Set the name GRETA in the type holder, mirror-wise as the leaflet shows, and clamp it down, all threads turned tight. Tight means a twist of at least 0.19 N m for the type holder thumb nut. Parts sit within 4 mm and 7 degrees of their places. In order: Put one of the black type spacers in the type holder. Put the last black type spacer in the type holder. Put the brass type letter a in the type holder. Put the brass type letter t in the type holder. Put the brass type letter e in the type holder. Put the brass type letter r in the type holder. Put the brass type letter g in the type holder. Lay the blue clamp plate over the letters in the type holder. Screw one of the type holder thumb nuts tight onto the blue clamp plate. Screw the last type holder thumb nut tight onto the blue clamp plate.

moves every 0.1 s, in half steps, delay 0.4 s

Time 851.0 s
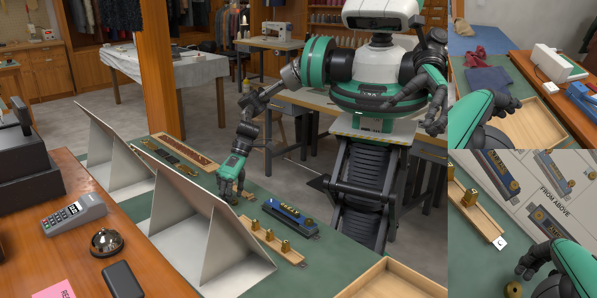C525 R500655504500600500439500421034t515522624i523572625m506572625r490540566l479539559e522610608 L593564436427563472461496592096t515512623i521394624m504394625r487393622l472396602e694571462

R500510500
R500510500
R502500501
Rt500500501
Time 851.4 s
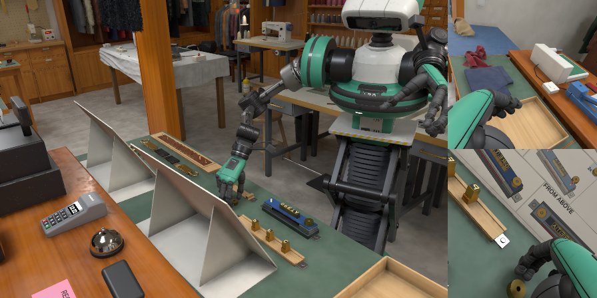C525 R500657504500600500439500421034t515522624i523572625m506572625r490540566l479539559e522611608 L593564436427563472461496592096t515512623i521394624m504394625r487393622l472396602e694571462

Rt500499501
hold
R500500500
hold
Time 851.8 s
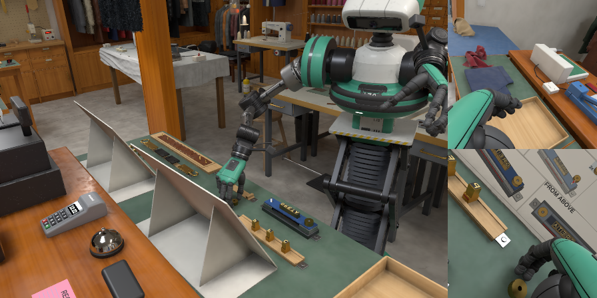C525 R500658504500600500439500421034t515523624i523572625m506572625r490540566l479539559e522611608 L594564437427562472461496592096t515512623i521394624m504394625r487393622l472396602e694571462

Rt500506500i500496500m500495500
R497500501
Ri500496500m500495500
R497500501t500506499i500496500m500495500
Rt500505499i500496500m500495500
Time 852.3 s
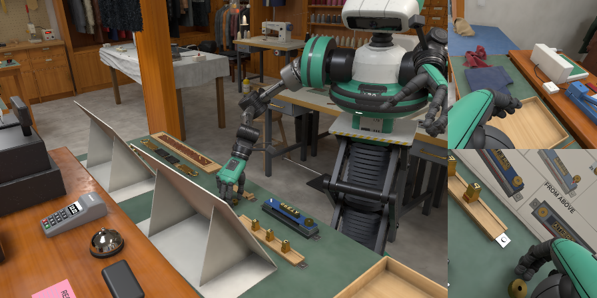C525 R500658504500600500439500421035t515522625i523572625m506572625r490540566l479539559e522611608 L593564436427562472461496592096t515512623i521394624m504394625r487393622l472396602e694571462

Rt500505500i500496500m500495500
R498498499t500499500i500496500m500495500
Rt500501500i500499500m500499500
Rt501509497i500497499m500497498r500500499l500500499
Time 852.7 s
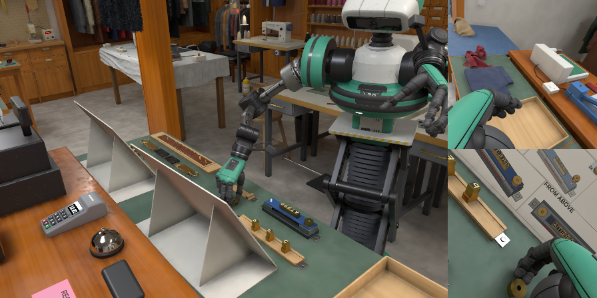C525 R500658504500600500439500421022t515529624i523566625m506565625r490540566l479539559e522611608 L593564436427562472461496592096t515512623i521394624m504394625r487393622l472396602e694571462

Rt502518495i499495498m499495497r500500497l500500497
Rt502519494i499493498m499492497l501500497
Ri499491497m500491496r500500497
Rt501516495r500500497l501501498
Ri498490497m500491496l500500498
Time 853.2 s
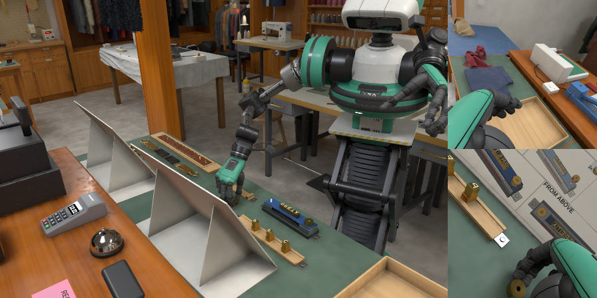C525 R500658504500600500439500421020t515528625i524563625m506562626r490540566l479539559e522611608 L593564436427563472461496592096t515512623i521394624m504394625r487393622l472396602e694571462

R502492501r500500497l500500498
R502474501r500500497l500500498
R505452498
R516432494500502500500r499501498l500501498
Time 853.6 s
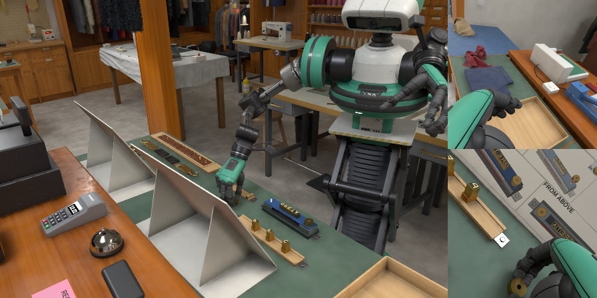C525 R500658504500600500439500421016t516532624i524563625m507562625r490540562l479540556e522611608 L593564436427563472461496592096t515512623i521394624m504394625r487393622l472396602e694571462

R543432485500504500500
R575446474500506500500
R600468463r500501499l500501499
R608482461501504498500
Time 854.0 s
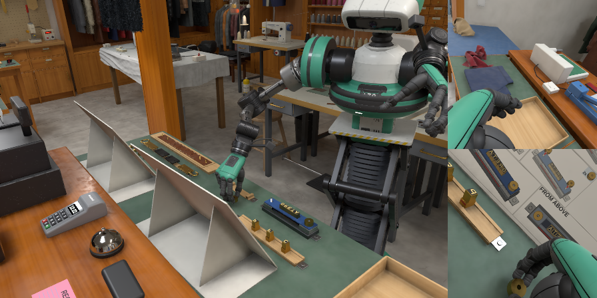C525 R500653504500600500438500421016t516531624i523563625m506562625r491540559l479540553e521610608 L593564436427563472461496592096t515512623i521394624m504394625r487393622l472396602e694571462

R592498466
R562518477500502500500t500517495r500501499
R532526489
R512518497
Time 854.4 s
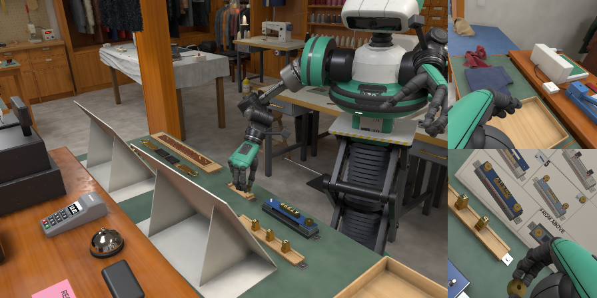C525 R511643501500600499436499423016t516531624i523563625m506561625r490541557l478541552e522613602 L593564437427563472461496592096t515512623i521394624m504394625r487393622l472396602e694571462

hold
hold
hold
R501500498
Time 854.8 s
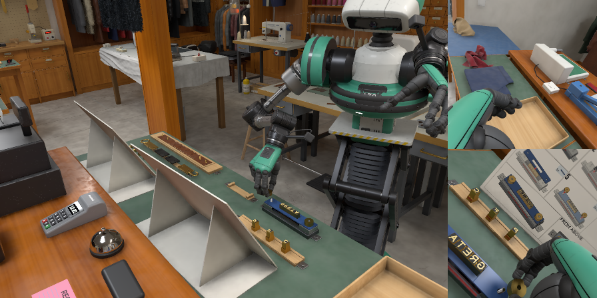C525 R527644495500600500435500424016t515531624i523563625m506562625r490542556l478542551e526619594 L593564436427563472461496592096t515512623i521394624m504394625r487393622l472396602e694571462

R504500497501500498500
R507502495
R509504495501500498500
R508506497
R504508500
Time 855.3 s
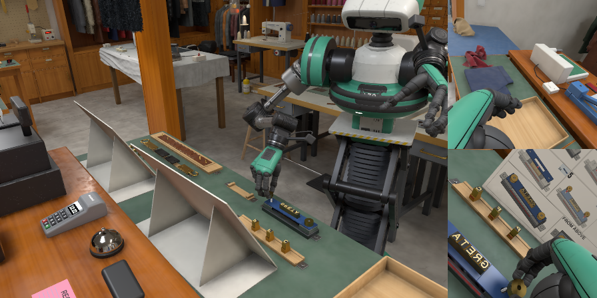C525 R527645494500600500435500424016t515531624i523563625m506562625r490542556l478542551e526619594 L593564436427562472461496592096t515512623i521394624m504394625r487393622l472396602e694571462

R502510501
R500510500
R500510500
R500510500
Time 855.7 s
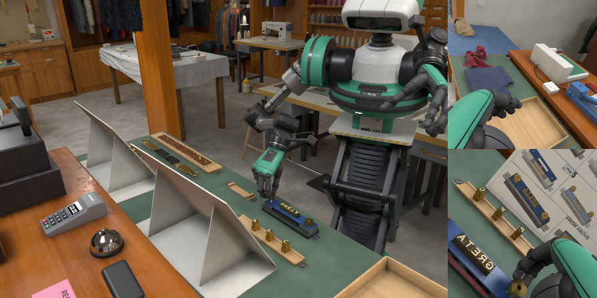C525 R529646494501600500435501424016t515531624i523563625m506562625r490542556l478542551e527620593 L593564436427563472461496592096t515512623i521394624m504394625r487393622l472396602e694571462

R500512500
R500512500
R500498500t502518494i499492498m500493498r500501500
hold
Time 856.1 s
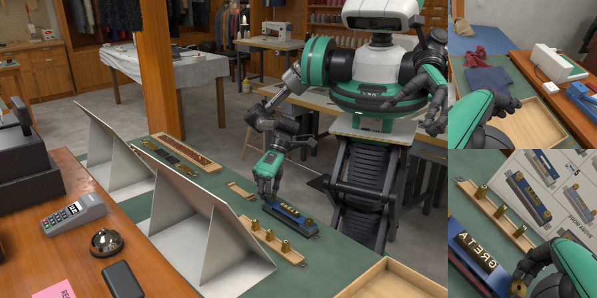C525 R529648494501600500435501424016t515531624i523563625m506562625r490542556l478542551e527620593 L593564436427563472461496592096t515512623i521394624m504394625r487393622l472396602e694571462

hold
hold
hold
R500500500
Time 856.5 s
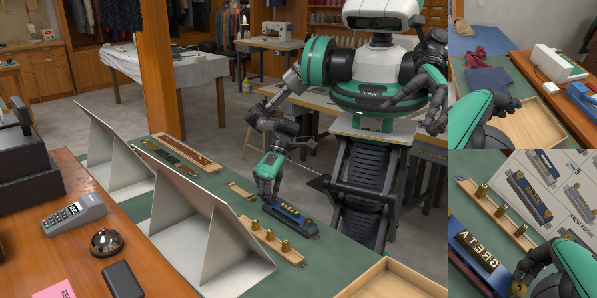C525 R529649494501600500435500424016t515531624i523563625m506561625r490542556l478542551e527621593 L593564437427562472461496592096t515512623i521394624m504394625r487393622l472396602e694571462

R504500497t502512497i499495499m500495498
R512500484t500503500i500499500m500499500
R523500480500500500500t500499500i500501500m500501500
R529500505t501499500i500502500m500502500
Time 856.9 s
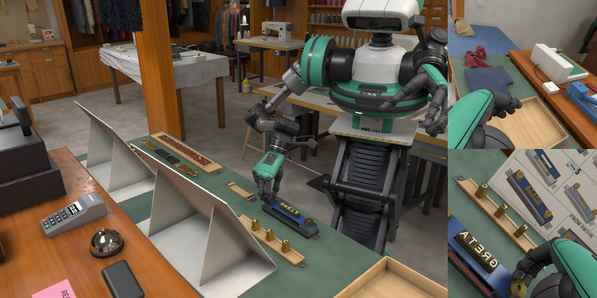C525 R529649494501600500435501424016t515531624i524563625m506561625r490543556l478542551e527621593 L593564436427562472461496592096t515512623i521394624m504394625r487393622l472396602e694571462

R517500535499500502500t502499499i500504500m500500499
R488502548t501497500i500504500m500499499
R462504537t500495500i500505500m499496497r500499502l500499501
R450504507i499500499m499492496r500500504l500499504
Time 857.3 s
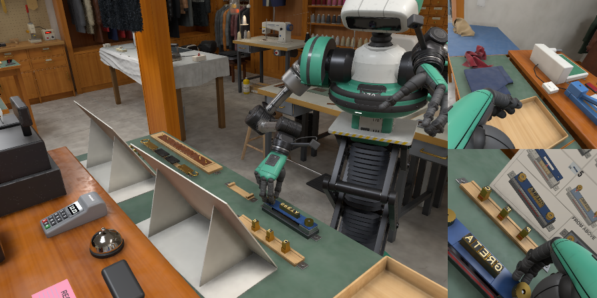C525 R531649492501600500435501424019t514529625i524563625m506565626r490543556l478542551e528622591 L593564437427563471461496592096t515512623i521394624m504394625r487393622l472396602e694571462

R459502474t500498500r500499503l500499503
R487498447i499497499m499500500r500497504l501499505
R517498446i500499500m500501501r500497504
R543498470t502501500l501499504
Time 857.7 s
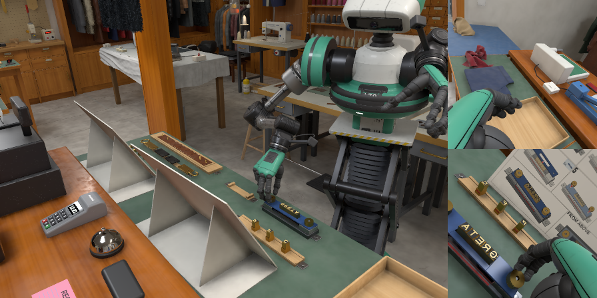C525 R528649497500600499435500424031t514526624i525574626m506569626r490542557l478541552e527620598 L594564436427562472461496592096t515512623i521394624m504394625r487393622l472396602e694571462

R554498499t510507500r500500502l500500502
R541498531t513511500r500500502
R514500553t504505500l500500501e491488551
R481502553t500501500r500500502
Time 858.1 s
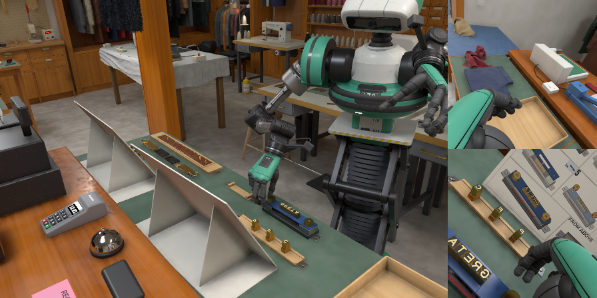C525 R526649490500600501435501424038t504516624i524569625m506569625r490539563l479540557e527621590 L593564437427563472461496592096t515512623i521394624m504394625r487393622l472396602e694571462

R459504536t498499500r500501501
R450504503m499489498
R460502472i497492499m500496499
R487498447m500499500
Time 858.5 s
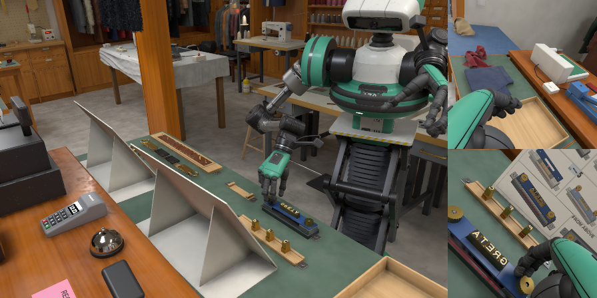C525 R533649495500600499435499424033t517526624i524570625m507578627r490539565l479539559e528622593 L594564436427562472461496592096t515512623i521394624m504394625r487393622l472396602e694571462

R517498446i500499500m500501500
R543498470t502501500i501501500
R554498499t510507500m500501500
R541498531t513511500
